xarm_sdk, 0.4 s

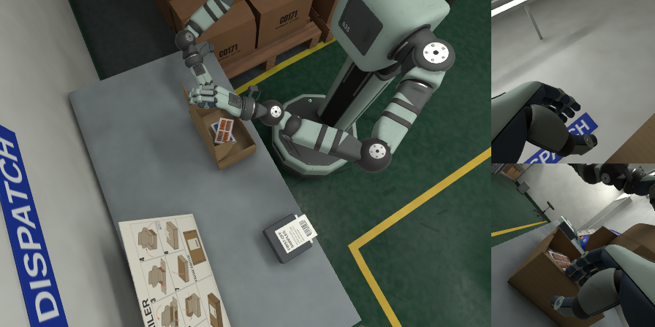R 577 -139 75, 2 47 -88, 5 88 47, 34, tips 13 16 104, 18 63 105, 4 64 105, -10 64 102. L 667 10 333, 81 -48 -34, -29 18 -94, 37, tips 13 -14 105, 17 -64 106, 4 -63 105, -10 -64 102. Base. Camera 754 396 977, -17 -26 -95, -88 48 3
right.set_servo_cartesian([577.0, -138.8, 74.7, 152.1, -0.2, 176.8])
right.set_gripper_position(360)
right.move_thumb(12.5, 16.4, 104.4)
right.move_index(17.9, 62.8, 105.0)
right.move_middle(3.7, 63.6, 105.0)
right.move_ring(-10.1, 64.1, 102.4)
left.set_servo_cartesian([666.6, 9.5, 332.8, -110.1, 0.1, -120.8])
left.set_gripper_position(390)
left.move_thumb(12.8, -13.8, 104.6)
left.move_index(17.5, -63.5, 105.6)
left.move_middle(3.5, -63.3, 105.2)
left.move_ring(-10.3, -63.9, 102.1)
base.move(0.0, 0.0, 0.0)

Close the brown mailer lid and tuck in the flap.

right.set_servo_cartesian([576.3, -139.5, 62.5, 152.1, -0.2, 176.7])
right.set_gripper_position(367)
right.move_thumb(12.4, 15.4, 104.5)
right.move_index(17.8, 63.1, 105.0)
right.move_middle(3.7, 63.1, 105.0)
right.move_ring(-10.1, 63.4, 102.4)
left.set_servo_cartesian([690.6, 3.3, 328.5, -102.8, 0.0, -120.0])
left.set_gripper_position(349)
left.move_thumb(12.8, -15.7, 104.5)
left.move_index(17.5, -61.9, 105.6)
left.move_middle(3.5, -62.9, 105.2)
left.move_ring(-10.3, -62.5, 102.0)
base.move(0.2, 0.2, 0.0)
